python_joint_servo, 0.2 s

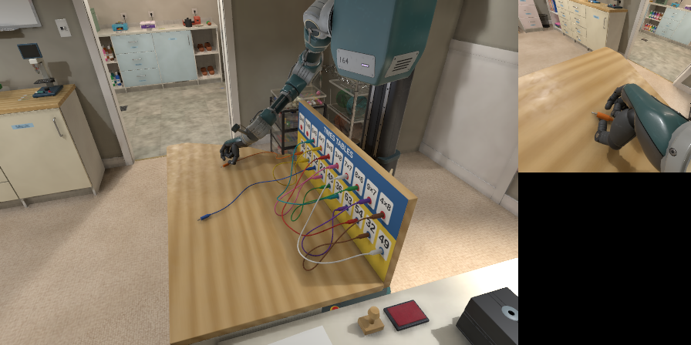R joints -34 40 -5 101 -20 -50 135, 324 -425 18, 47 8 -88, 15 -99 -1, 13, tips 17 27 106, 17 66 108, 6 44 74, -10 40 66, -21 39 60. Torso joints 858. Base. Camera 771 601 689, -43 -72 -55, -85 53 -4
arm.servo_j([-0.587, 0.701, -0.086, 1.756, -0.345, -0.880, 2.349])
arm.gripper.move(0.013)
arm.move_thumb(0.017, 0.027, 0.106)
arm.move_index(0.017, 0.066, 0.108)
arm.move_middle(0.006, 0.044, 0.074)
arm.move_ring(-0.010, 0.040, 0.066)
arm.move_little(-0.021, 0.039, 0.060)
torso.move(0.858)
base.move(0.000, 0.000, 0.000)

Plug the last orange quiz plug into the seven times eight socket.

arm.servo_j([-0.566, 0.683, -0.096, 1.704, -0.368, -0.837, 2.353])
arm.move_index(0.017, 0.066, 0.107)
arm.move_middle(0.006, 0.044, 0.075)
